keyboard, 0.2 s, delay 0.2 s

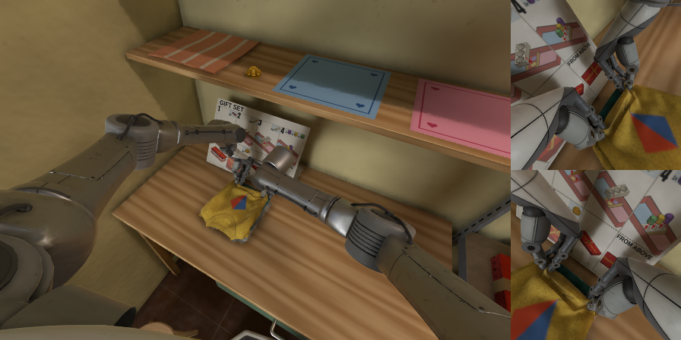R 36 737 524, -29 91 -29, 35 38 86, 0, tips 17 41 135, 26 54 136, 5 55 135, -11 51 132. L -66 737 585, -20 90 -39, -83 -36 -42, 0, tips 17 -42 134, 26 -54 136, 6 -56 137, -11 -51 131. Base. Head 16 49. Camera 807, 0 75 66, 100 0 0

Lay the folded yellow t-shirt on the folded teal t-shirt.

R> d2 f1 w2 k1 j1 L> d3 f1 w3 k1 j1
